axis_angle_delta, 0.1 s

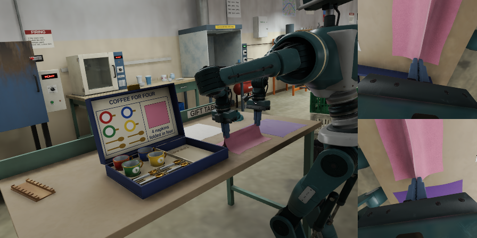R 352 1 69, 2 10 -100, 100 -4 1, 2. L 364 233 69, 0 -10 -100, -100 4 -1, 2. Base. Camera -376 1125 449, 75 -62 -24, -66 -75 -10

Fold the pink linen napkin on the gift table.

right position: -0.8 0.1 2.1; rotation: -0.56 0.82 0.13 0.1; gripper: 0.0
left position: -0.9 0.1 2.1; rotation: 0.32 0.81 0.49 0.1; gripper: 0.1
base: 0.0 0.0 0.0
